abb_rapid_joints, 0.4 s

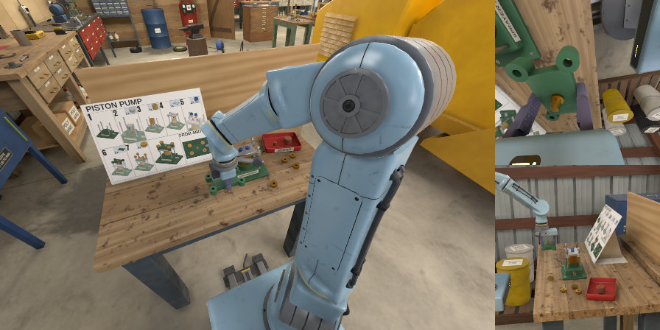R joints 46 8 62 126 -26 59 -84, 396 63 124, 1 -1 -100, -100 0 -1, 55. Torso joints 381. Base. Camera 17 153 574, 67 -28 -69, -38 -92 0
MoveAbsJ [46.4,8.4,62.4,125.8,-26.1,59.0,-83.7], vmax, fine, tool0;
g_MoveTo 54.7;
Set_torso [381.3];
Set_base [0.0,0.0,0.0];

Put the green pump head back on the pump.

MoveAbsJ [50.2,7.2,61.4,113.4,-28.4,74.3,-96.5], vmax, fine, tool0;
g_MoveTo 42.1;
Set_base [0.2,0.0,0.0];
